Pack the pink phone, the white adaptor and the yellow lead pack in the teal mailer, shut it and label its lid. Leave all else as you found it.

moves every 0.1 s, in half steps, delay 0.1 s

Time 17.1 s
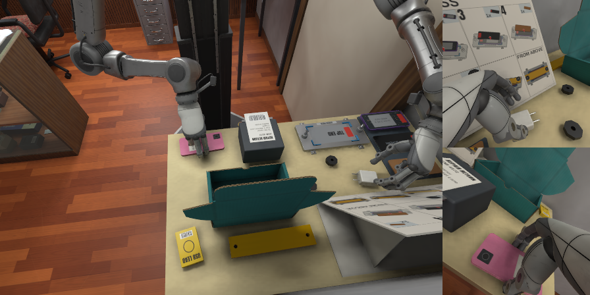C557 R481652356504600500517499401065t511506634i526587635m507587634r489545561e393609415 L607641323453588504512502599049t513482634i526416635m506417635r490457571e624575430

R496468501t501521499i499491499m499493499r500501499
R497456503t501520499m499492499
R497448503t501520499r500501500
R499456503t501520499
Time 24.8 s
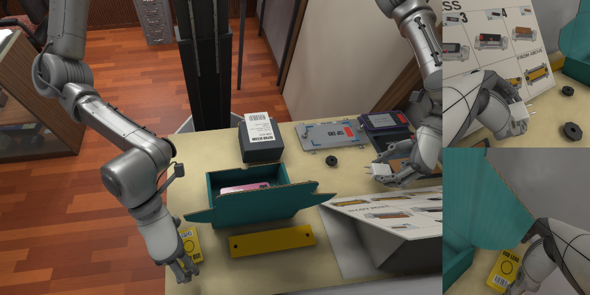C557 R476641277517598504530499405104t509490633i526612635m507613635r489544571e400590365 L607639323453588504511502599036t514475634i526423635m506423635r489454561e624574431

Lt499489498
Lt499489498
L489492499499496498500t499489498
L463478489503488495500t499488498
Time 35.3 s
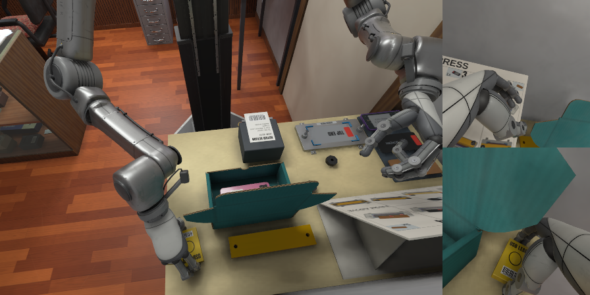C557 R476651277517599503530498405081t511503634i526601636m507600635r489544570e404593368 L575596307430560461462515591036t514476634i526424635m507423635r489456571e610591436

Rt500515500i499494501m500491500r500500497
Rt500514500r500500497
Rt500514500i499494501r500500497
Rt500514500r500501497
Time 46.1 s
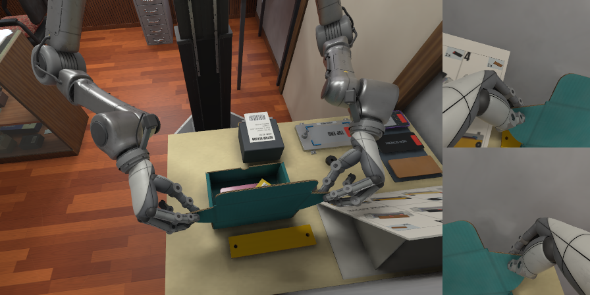C557 R483613287577561479485486402000t517541634i525558635m507557636r489544571e387597386 L555613297432560459459514590000t517459634i526444636m507442635r489456571e587604427

R504498539515536500500t501514495m499490495r500500497e558542538 L484498535513464502500t501487496r500500497
R510500537516536497500t501514495r500500497e566544538 L483500533514464506500t501488496r500500497e414528514
R515500533515536495500t501514495r500500497e573540532 L479500527514464510500t501488496r500500497e434518510
R520502531515536495500t501514495r500501497e577534526 L476502522516466512500t501488496r500499497e454510500
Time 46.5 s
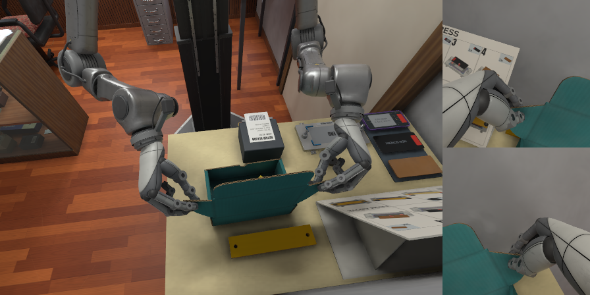C557 R482613293570564467461496408000t517543634i525557635m507558637r489544566e397605394 L553613303442564450438504578000t517458634i526444636m506441635r489456567e569612432

R522502529518536496500t501514495r500501497 L473502521519470515500t500488496r500499497e468504491
R522504524519536494500t501514495r500501497 L472504517522474518500t500488496r500499497e480500483
R521504521518534492500t501514495 L473504513521474521500t500488496i498507497r500499497e485498480
R523506520518534490500t501514495r500501498e575514506 L474506510517474522500t500487495m500505498e490498480
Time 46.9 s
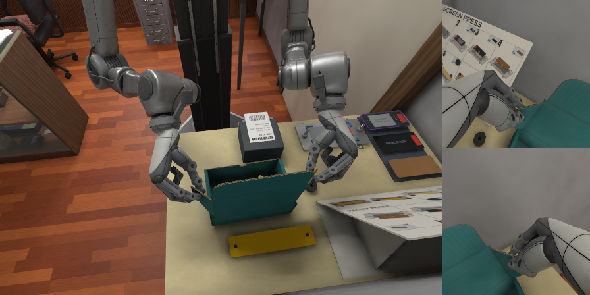C557 R485613299562566458439507421000t517543634i525557635m507557636r489545563e412611399 L549613308447565446422488562000t517458634i526444636m506443634r489455563e562613432

R522506518518534490500t501514495e553504488 L473506508516476524500t501487495m500504498r500499498e490498482
R524508516517532486500t501515495r500502499e533496471 L473508507515476527500t501486495e493498483
R523508514516532484500t501515495e523490466 L472508505513476527500t501486495i498506498e493498485
R523508514517530482500t501516495i499497499e518490465 L472508505509478529500t501485495i498505498m500504499e493498490
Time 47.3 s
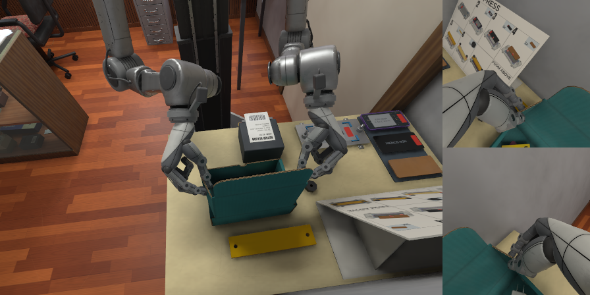C557 R489614302557566451423521439000t517541635i525557635m507557636r489546561e423612398 L545614310447562443416469544000t517460634i526445635m507443634r489454560e560613429

R523510514515528481500t501516494e516490470 L472510505507480529500t501484495e497500497
R517520520509518482500t501517494e506500498 L475520514501488525500t501483494i499505498e511502515
R512532530500510485500t501517494e494510527 L479532526497496516500t502481494i499504499e527504538
R505540536493500492500t501517494 L483542533492502507500t502480494i499504499e536506554
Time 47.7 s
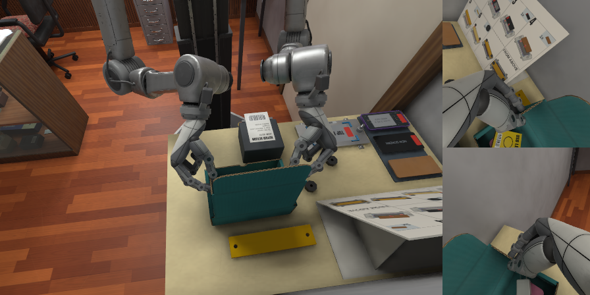C557 R491615304554564445416534458002t517540635i525558635m507560637r489547560e425611393 L542615312446555436417453530006t516465635i525444635m508440635r489454560e560613430

R501548535489494497500t501517494 L487548531487506500500t502480494e527506561
R496554528485492500500t501517494e468512558 L489554526486508494500t502479493m498509496e515506562
R495554525484490503500t501517494e471510555 L493554523487508492500t502480494
R499536517t501516495m499486493 L495538516t502480494
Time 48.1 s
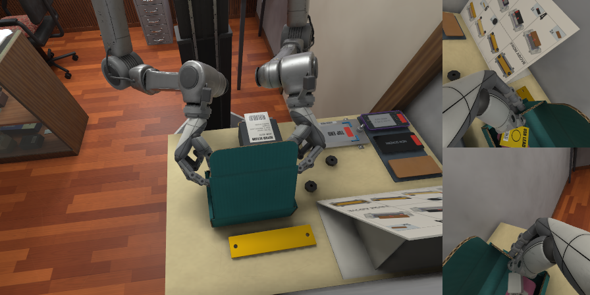C557 R491623311555558439417532455003t517541635i525559635m507561637r489547560e420614403 L540623318446550432417457535008t516465635i526443636m508438636r489454560e565615442

Rt501516495i499494498 Lt502480494i498507498
R503504501t501515495 L496506499501504502500
Rt501516495
Rt501516495
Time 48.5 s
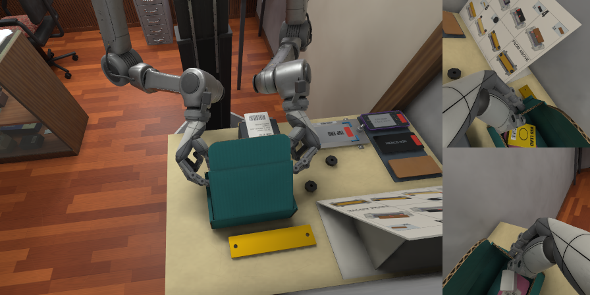C557 R490628313555556438417529452003t517541635i526559635m508560637r489547560e418614408 L540627320446548431416461538007t516464635i526442636m507439636r489454560e565615447

R504502501499498498500t501515495i499496498 Lt502485496i499505498m500507497
R504502501499502503500t501513496i499497499m498488494 L498504501t501495499i499502499m500502499
R504500501500506506500t501511496 Lt500501500i500499500m500499500
R507500502500510508500t500510498i499498500m498489495 L500502500
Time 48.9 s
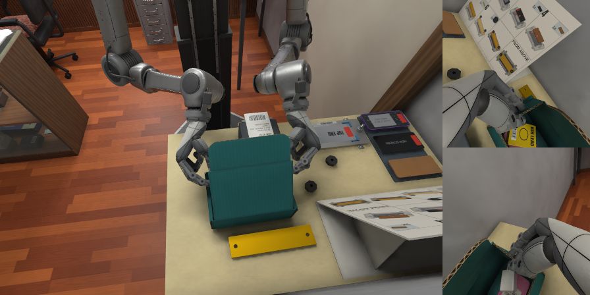C557 R490628313554556437416528453003t517541635i526560635m508560637r489547560e419614408 L540627320446548431416461538008t516465635i527442636m507439636r489454560e565615447

R507500502499510509500t500508498 L501500504i500499500m500498500
R505498503499510509500t500508498r500499500 L502496518t500500499i500499500m500498500
R503500503499510509500t500507498i500497499m498491496r500499501 L507490536t500502499i499497500m500497500
R503500503t500507498m499492496 L521484548t499505499i499492499m500494500r500501503
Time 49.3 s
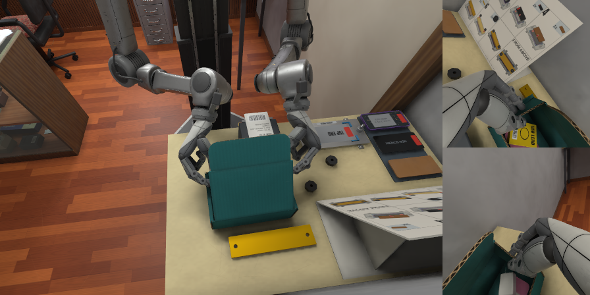C557 R491628313545559433411522459001t517542635i526559636m508558637r489547560e424615407 L541627321445548432417460538012t516467635i527440637m507437636r489454560e566615448

R503500503501502502500t500507498r500500502 L536480547498502501500t499506499i499488499m500492499r500501506
Rt500507498 L537482530493510504500t499507499i500487499m500491499r500501506e554484539
Rt500507498m499493497 L535488510485520507500t499508500i500488500m500490500r500501506e574476527
Rt500507498r500499501 L534492487482528510500t498509500i500490500m500489500r500501505e592468507
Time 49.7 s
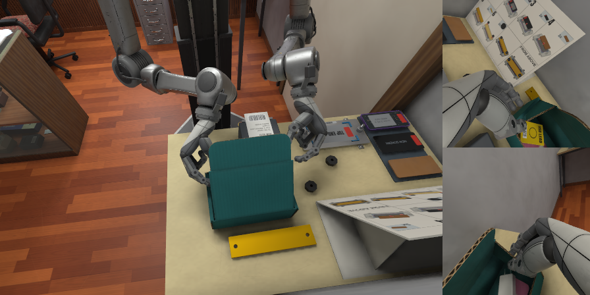C557 R491628313541560431409519462001t517541635i526559635m508558636r489546562e427615407 L546624329443547433418460541028t515473634i525429635m507429635r489455565e572613457

L534492468485532511500t498510500i500490500m500489500r500501504
R500500500 L533486446489536512500t498511500i500490500m500489500
L531482432497538509500t498511500i500489500m500490500
L521476420504538507500t499509500i500491500m500491500
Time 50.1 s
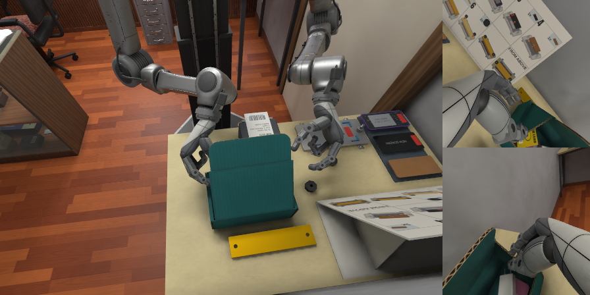C557 R491628313541560431409519462001t517541635i526559635m507558637r489545563e427615407 L552622324426535443433459562053t513485634i526416635m507415635r489456571e592606454

L507474416511536503500t499504500
L486474416519534500500t500501500e584390354
L468476424525530499500i500499500e552394352
L449478430528528495500
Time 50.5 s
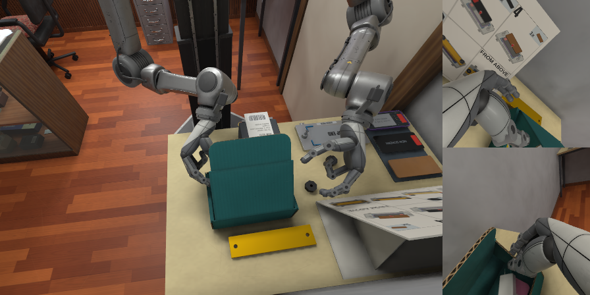C557 R491628313541560431409519462001t517541635i526559635m507557636r489545563e427615407 L553618308413534466452452574070t511493634i526407635m507406635r489456571e613586429

L434482437531526492500
L421486443533524492500
L415492451532522490500
L411500457534520487500
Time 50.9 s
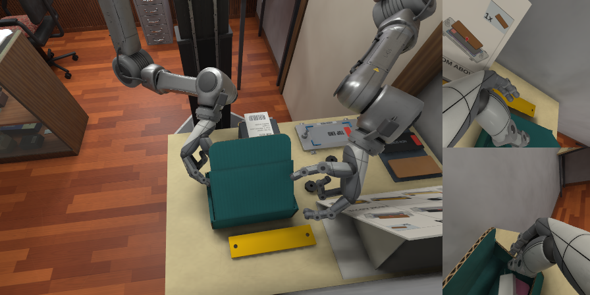C557 R491628313541560431409519462001t517541635i526559635m507557636r489545563e427615407 L541615296409541490464438570070t512492634i526406635m507406635r489456571e612571401

L410506461533516485500
L414510466534512483500
L418516473533510479500
Ri499498499m499494497 L430520484531508478500
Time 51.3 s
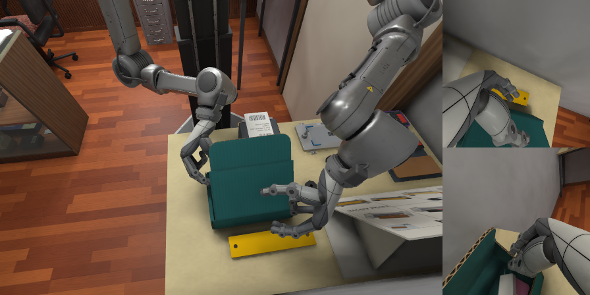C557 R491628313541560431409519462001t517541635i526559635m507557636r489545563e427615407 L523617288414549512466426558070t512492634i526406635m507406635r489456571e596563379

L441526493526506477500
L447538506516502484500e428490464
L450548516
L465544523499500498500
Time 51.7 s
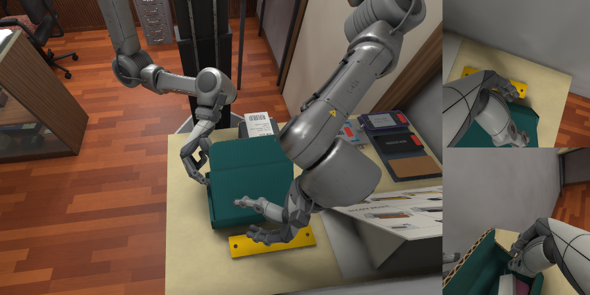C557 R491628313542560431410519462001t517541635i526559635m507557636r489545563e427615407 L510623287422556526458421545070t512492634i526406635m507406635r489456571e577558366

L481528521
L494512514
hold
hold
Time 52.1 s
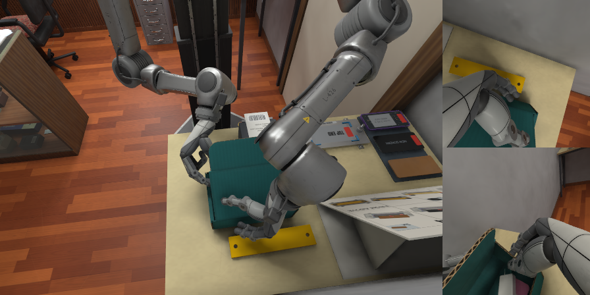C557 R491628313542560431410519462001t517541635i526559635m507557636r489545563e427615407 L505630290422557526458421545070t512492634i526406635m507406635r489456571e575562368

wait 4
L501498504
hold
hold
L501498502
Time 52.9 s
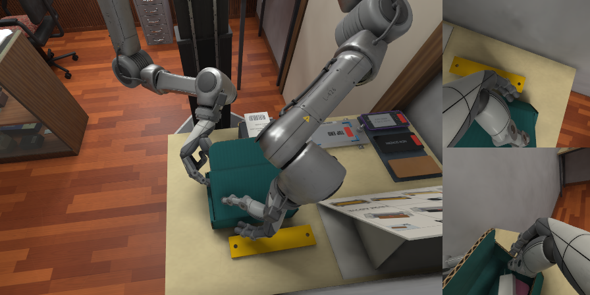C557 R491628313542560431410519462001t517541635i526559635m507557636r489545563e427615407 L505630290422557526458422545070t512492634i526406635m507406635r489456571e575562368

Rt501505499i500499500m499495498
R498500501t500502499m500498499
R496500501t500499500i500501500m500501500 L503498501
R496500501
R497498503t500499500i500502500m500501500
